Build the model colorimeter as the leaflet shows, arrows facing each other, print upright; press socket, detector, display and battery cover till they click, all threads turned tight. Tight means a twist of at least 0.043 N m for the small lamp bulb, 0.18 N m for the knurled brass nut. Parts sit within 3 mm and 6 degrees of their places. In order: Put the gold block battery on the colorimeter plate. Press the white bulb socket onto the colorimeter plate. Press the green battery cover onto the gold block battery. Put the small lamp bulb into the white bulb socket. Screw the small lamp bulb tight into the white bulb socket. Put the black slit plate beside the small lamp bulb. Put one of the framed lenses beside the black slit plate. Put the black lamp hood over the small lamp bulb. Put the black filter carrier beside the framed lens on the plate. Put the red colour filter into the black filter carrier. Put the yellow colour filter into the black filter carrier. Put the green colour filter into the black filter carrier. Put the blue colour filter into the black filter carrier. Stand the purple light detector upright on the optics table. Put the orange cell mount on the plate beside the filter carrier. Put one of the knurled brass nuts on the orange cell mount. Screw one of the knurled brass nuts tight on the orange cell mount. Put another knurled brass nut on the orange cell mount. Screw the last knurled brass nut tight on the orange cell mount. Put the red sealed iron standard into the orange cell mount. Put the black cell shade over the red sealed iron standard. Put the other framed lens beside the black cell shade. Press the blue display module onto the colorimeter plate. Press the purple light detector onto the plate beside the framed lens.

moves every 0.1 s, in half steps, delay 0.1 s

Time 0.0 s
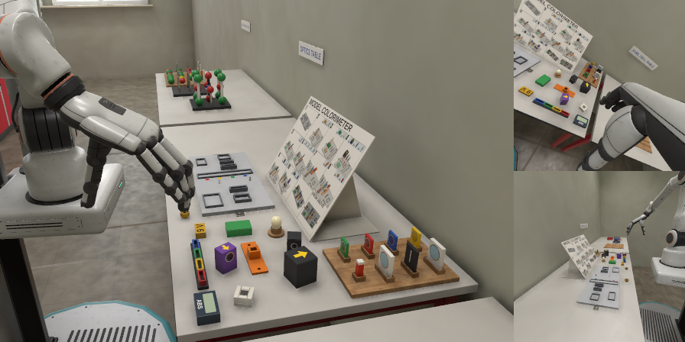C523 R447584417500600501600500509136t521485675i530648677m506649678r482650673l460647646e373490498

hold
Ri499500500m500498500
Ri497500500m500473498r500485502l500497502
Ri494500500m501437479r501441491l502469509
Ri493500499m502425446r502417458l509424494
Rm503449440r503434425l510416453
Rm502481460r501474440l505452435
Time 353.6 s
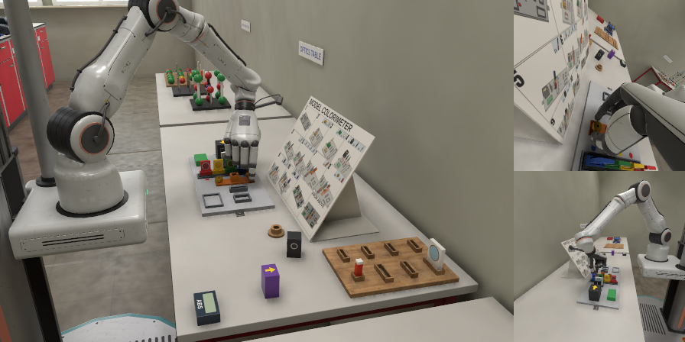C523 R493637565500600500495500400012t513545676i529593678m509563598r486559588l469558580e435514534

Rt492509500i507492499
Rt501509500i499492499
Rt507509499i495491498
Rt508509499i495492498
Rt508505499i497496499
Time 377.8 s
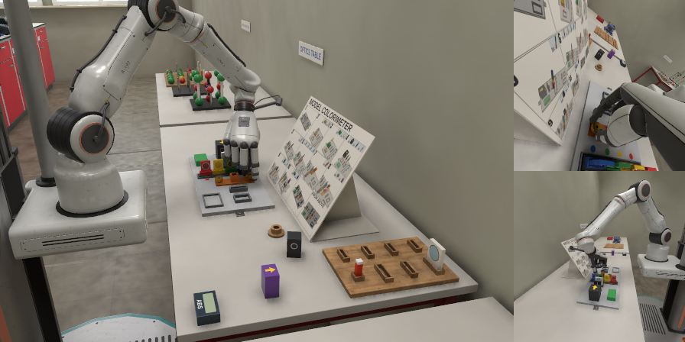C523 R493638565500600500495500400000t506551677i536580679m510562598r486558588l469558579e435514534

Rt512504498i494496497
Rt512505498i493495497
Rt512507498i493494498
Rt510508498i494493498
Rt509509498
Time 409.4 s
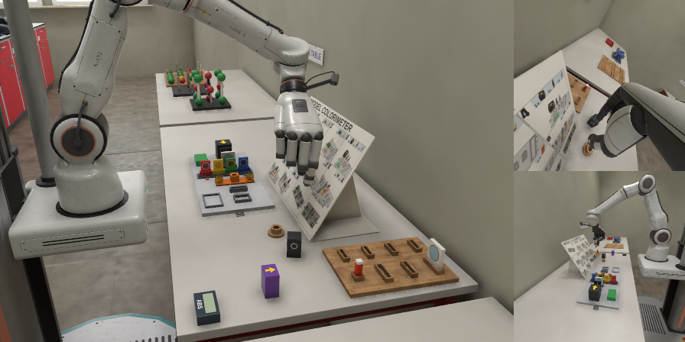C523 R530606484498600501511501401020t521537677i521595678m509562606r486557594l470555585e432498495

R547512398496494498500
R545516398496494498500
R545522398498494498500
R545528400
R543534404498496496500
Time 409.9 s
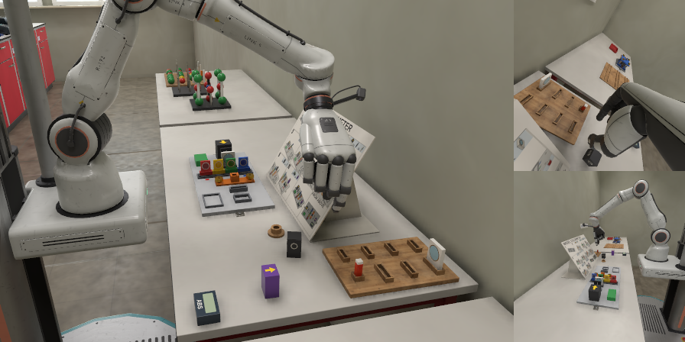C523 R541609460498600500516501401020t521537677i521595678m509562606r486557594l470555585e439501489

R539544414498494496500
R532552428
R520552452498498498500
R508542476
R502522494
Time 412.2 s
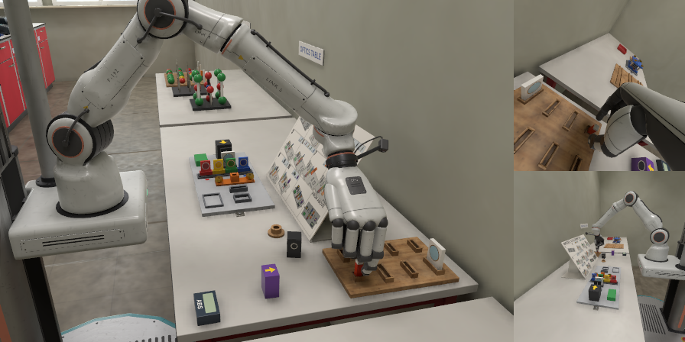C523 R552632438500600500520500402019t521538677i522595678m508562606r486557594l470555585e454512481

R498504500t500505500i500496500
Rt500501500i500499500m499500500
Rt501504499i501495499m499500498r500500498l500501498
Rt500502500i500498500m499500500r500500499l500501500
Rt500504500i500496500r500500501
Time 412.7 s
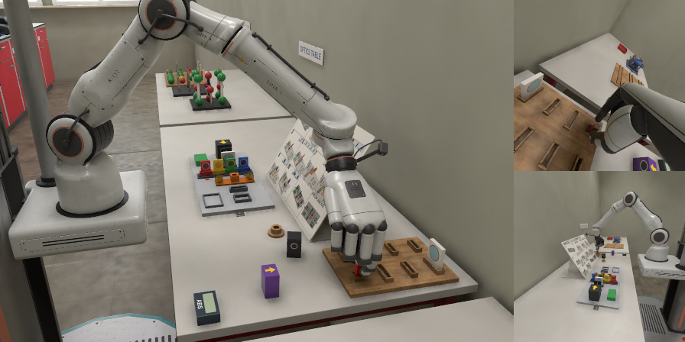C523 R552634438500600500520500402008t522546676i524588678m507562604r486557593l470556584e455513481

Rt500504500r500500501
Rt500505500i501496500
Rt500504500i501496500
Rt500504500i501496500
Rt500504500i500496500
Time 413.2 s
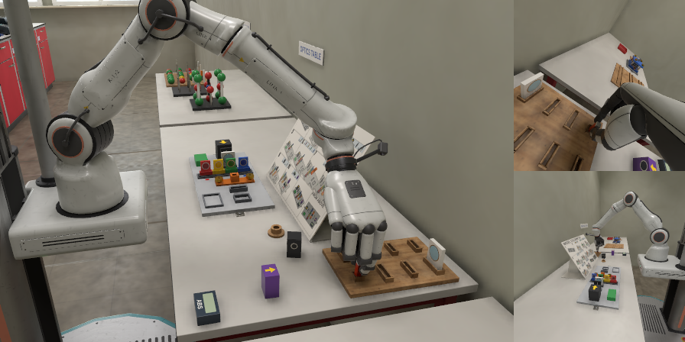C523 R552634438500600500520500402000t522552677i525584678m507561605r486557594l470556585e455513481

Rt500502499i500498499m500500499r500500499l500500499
Rt500506498i500495498m501500496r500500496l501500496
Rm501500495r500500496
Rt501507498i500494498m501500495r500500496l501501496
R498492500m501500496r500500496l501501496
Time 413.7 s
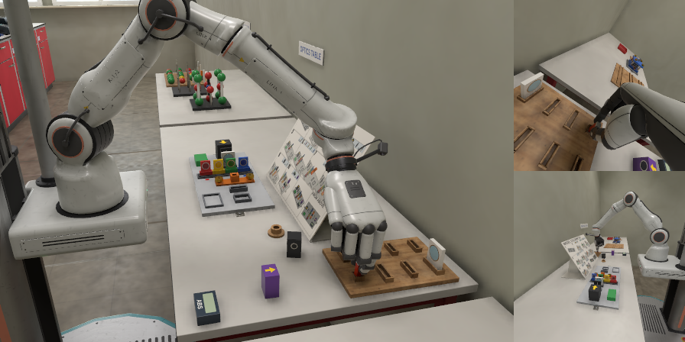C523 R552634438500600500520500402000t521553677i524582678m508562602r486557590l470556582e455513481

R498486500i499494498m501500496r500501496
R498478500m501500496r500501496l500501497
R498472500m500500496r500501496l500501497
R498472500m500500496l500501497
R498478500t501506498m500501497r499502498
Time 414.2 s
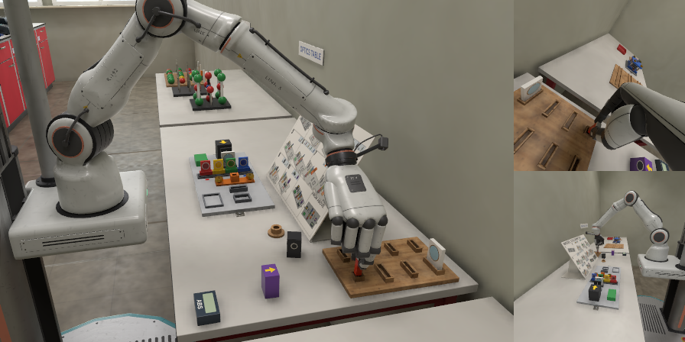C523 R552630438501600500520500402000t521553677i523582678m509562595r486558584l470558576e453511481

hold
hold
R498498500
hold
hold
hold
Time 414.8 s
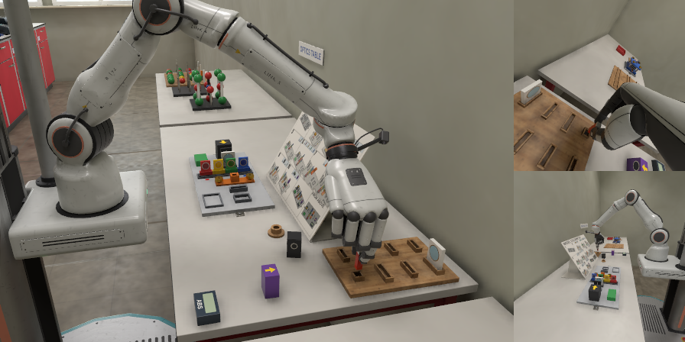C523 R552627438500600500520500402000t521553676i523582678m509563592r485559582l469558575e452510481

R490482516
R478466536
R464460562498498498500
R454468580
R447476590t500507499m500500499r500501499
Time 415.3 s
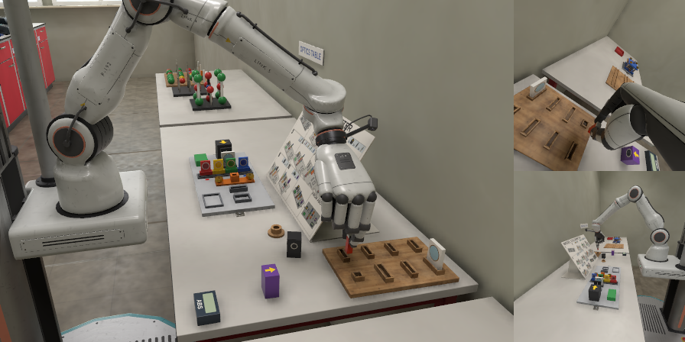C523 R547621447502600499521499402000t521553676i523582678m509563592r485559582l469558575e446506484

R445482592
R445486594500498502500
R445488594498498502500
R445490594
R445492592
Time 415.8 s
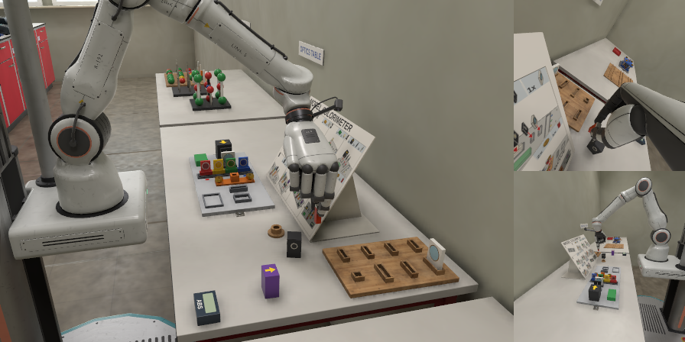C523 R533617472502600497522496403000t520553677i523582678m510563592r486560582l469558574e434499493

R445494592502500500500
R443496594502498500500
R445496592500498502500
R445498594
R445500594
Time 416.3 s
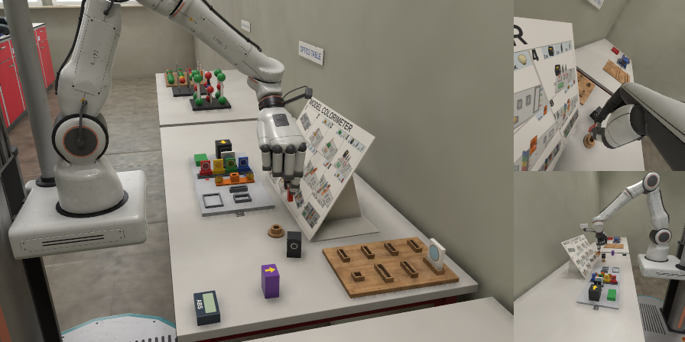C523 R518616497503600495523495403000t520553677i523582678m510563592r486560582l469558574e425495499

R445500592502498502500
R445502592
R445502592500500500500
R445504594
R447506594502498502500
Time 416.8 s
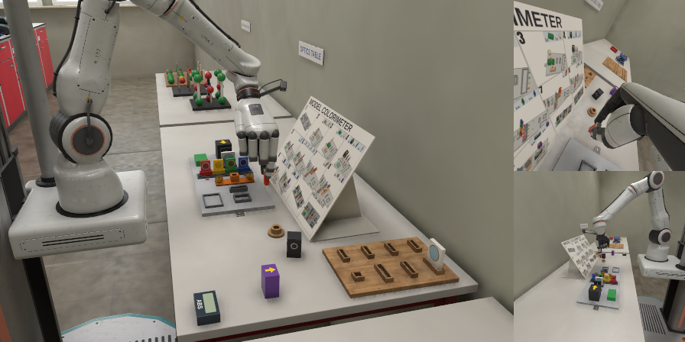C523 R502616524505600494523493403000t520553677i523582678m510563592r486560582l469558574e420495507

R445508592502498502500
R447508592
R445512594500498502500
R447516592
R449520586
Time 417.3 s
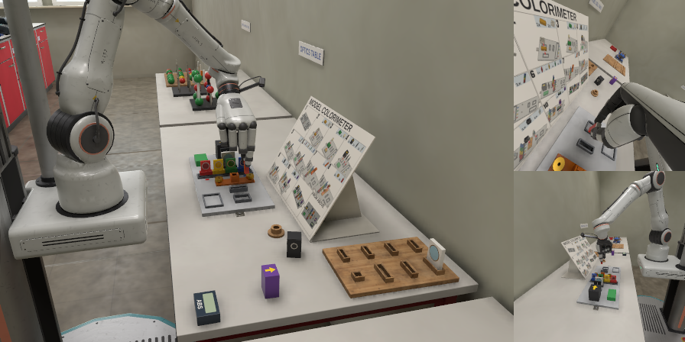C523 R489618547505600493525492403000t520553677i523582678m510563592r486560582l469558574e420498516

R456522576
R468524554502500502500
R482524532
R492516514t500507498i501495499
hold
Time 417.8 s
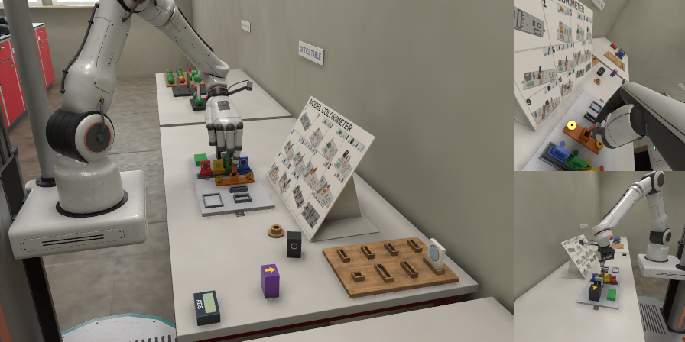C523 R480625562504600492525491403000t520553677i523582678m510563592r486560582l469558574e420503527

hold
hold
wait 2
R500500498
R500500496
hold
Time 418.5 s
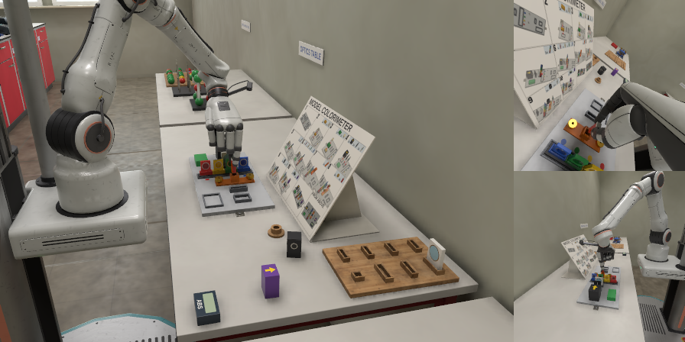C523 R480625562504600493525492403000t519553677i523583678m510563592r486560582l469558574e421503527

hold
hold
R500500500500502498500
R500506500500508498500
R500510500502512498500
R502510500502512498500
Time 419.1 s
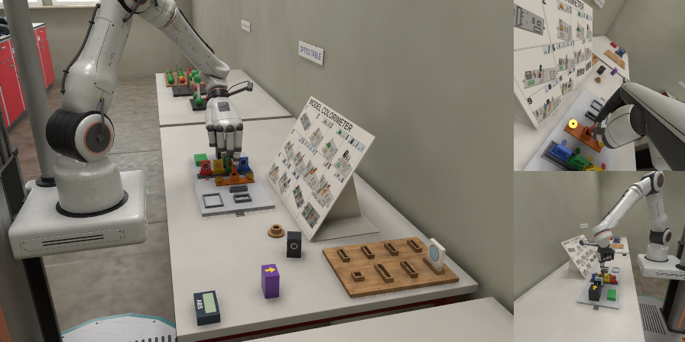C523 R481626562504600493522492403000t519553677i523583678m510563592r486560582l469558574e421503528

R502508498502510500500
R500508498
R498508498
R498508498
R500510498
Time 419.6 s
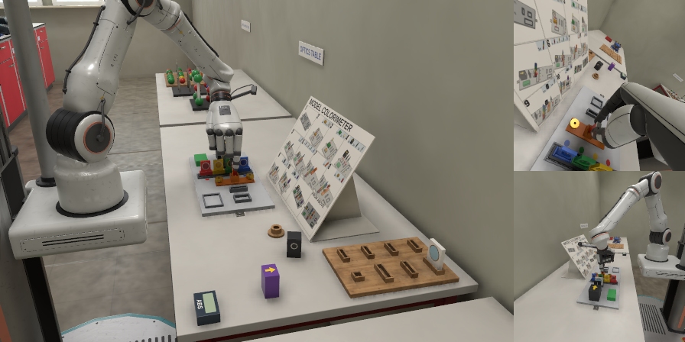C523 R481629563504600494515493401000t519553677i523583678m510563592r486560582l469558574e423505529

R500510498
R500510498
R498508498
R498508498
R500508498
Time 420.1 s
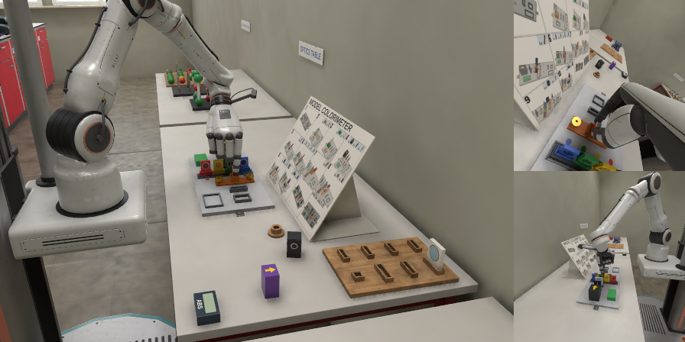C523 R481632563504600494515493401000t519553677i523583678m510563592r486560582l469558574e424506531

R500508498t502506497
hold
hold
hold
hold
Rt501503499i500497499
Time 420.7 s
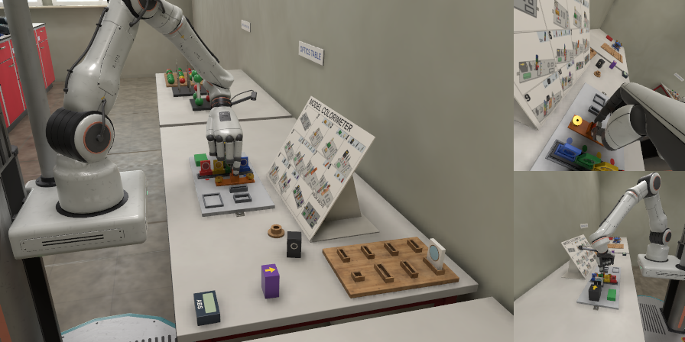C523 R481633563504600494515493401000t520553676i523583678m510563592r486560582l469558574e424506531

Rt500500501i500499500
Rt500499500i500501500
Rt500499500i500502500
Rt500498500i500503500
Rt500497500
Rt500496500i499503500m500500501r500499501l500500501
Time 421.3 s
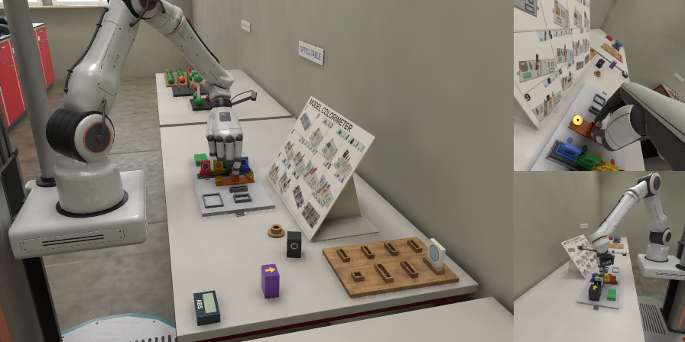C523 R481633563504600494515493401001t519551676i523585678m510563592r486560582l469558574e424507531

Rt501496500m500497505r500497504l501497504
Rm500497506r500496505l501497505
Rt502498501m500498506r500497505l501498505
R500494498r500500503
R500486498t501499500m499500503r500500503l500500502
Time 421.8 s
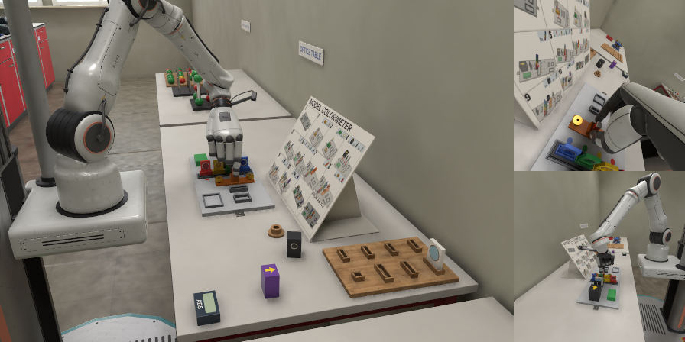C523 R481633563504600494515493401007t521546677i522588678m510560599r486556588l470555580e424506531

R498472498m499500503r500500503l500500503
R498458498m500500503r500500503
R498450498m500501503l501500502
R500446498r500501502l501500502
R500452498m500501502r500501502
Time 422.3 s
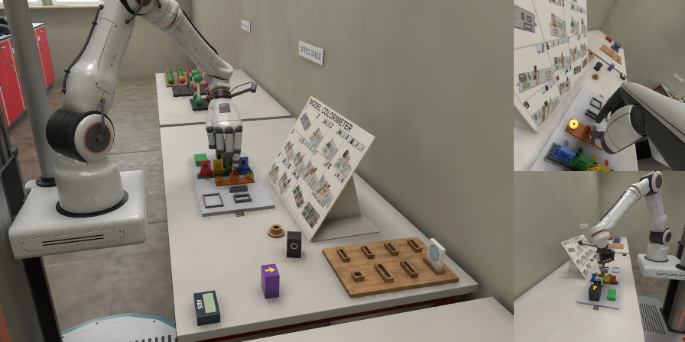C523 R481625563504600494516493401008t521545676i522588678m509560603r486556592l469555584e422504528

R500462498m500501502
R500478498
R500490498
hold
hold
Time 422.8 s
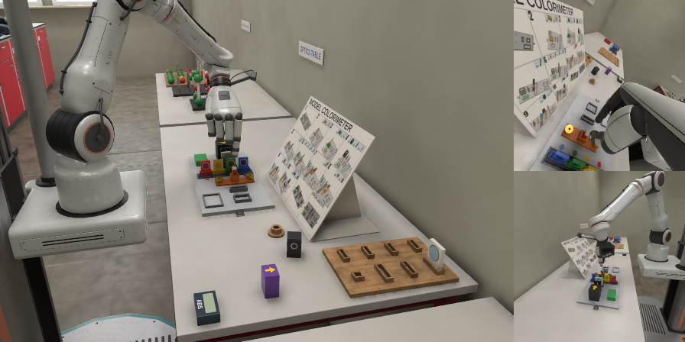C523 R481617563504600494515493401008t521545676i522588678m509561605r486557594l470555585e420501525

Rt500498501i500503501m499500502
Rt500486503i500518503m499501513
R498498498t500465504i502537503m497520549
Rt500450499i505542500m498552565
Rt500456495i509537495m500579550
Ri509523495m503557519
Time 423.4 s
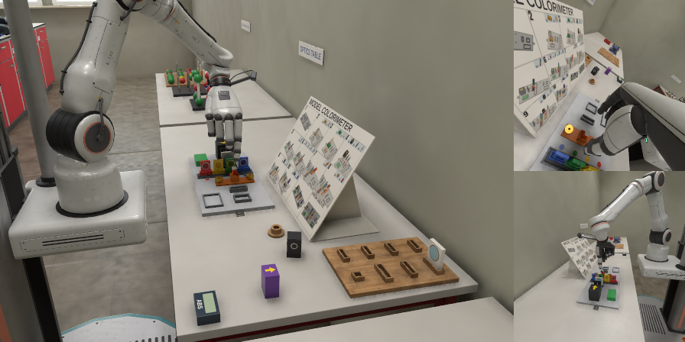C523 R481617563504600494515493401093t521501679i526632681m506599669r486557594l470555585e420501525

Rm503533502
Rm501513499
Ri501501500
R500498498t500505501i501491501m500490500
R502498498500498500500t500511501i500484501m500487500
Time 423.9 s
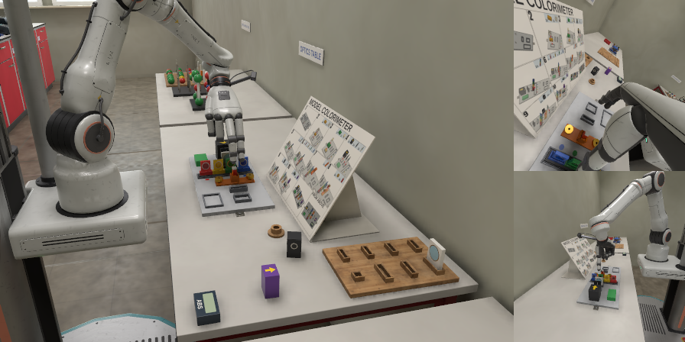C523 R481617563504600494515493401136t521484675i533649677m509648678r486557594l470555585e420501525

R504496498500494500500t500514501i500487500m500487500
R504496498500492500500t500513500i500490500m500489500
R504498498502492500500t500512500i500488500m500488500
R504500498502492500500t500512500i500488500m500488500
R506498498502490500500t500512500i500488500m500488500
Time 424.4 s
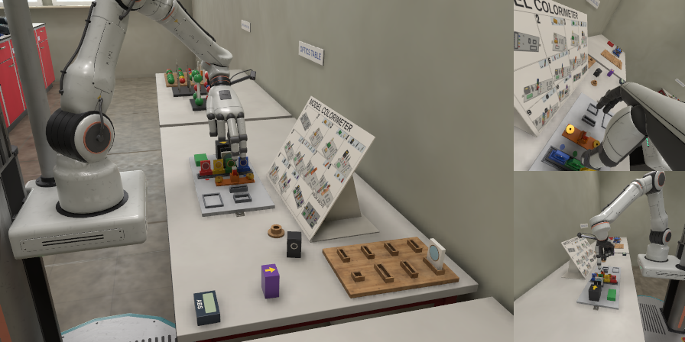C523 R482617563504600495521494402098t521506677i533624678m509625678r486557594l470555585e419501524

R508498500502488500500t500511500i500488500m500488500
R510498500502486500500t500510500i500488500m500488500
R508500498500486500500t500510500i500488500m500488500
R508502498500488500500t500510500i500488500m500488500
R508502500502488502500t500510500i500488500m500488500
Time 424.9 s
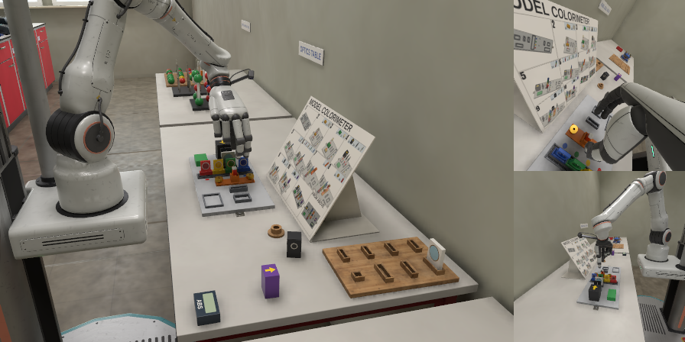C523 R484617563504600496532495405064t521521677i534607678m509607678r486557594l470555585e418500522

R510502500502486502500t500510500i500494500m500490500
R508502498502486500500t500510500i500495500m500495500
R508504498502488500500t500499500i500499500m501500500
R508504500502488500500t500502499i500495499m500497499r500500498l500501498
R508504500502488500500t500502500i500498500m500499500r499500500l500500499
